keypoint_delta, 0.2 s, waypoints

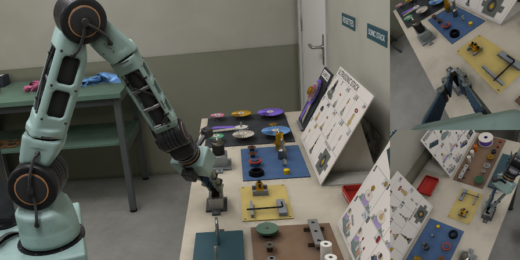R -4 585 1264, 31 76 57, 88 0 -47, 16. Base. Camera 646, -3 31 95, 100 10 0

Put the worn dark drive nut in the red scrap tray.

R502483500514500492487500507
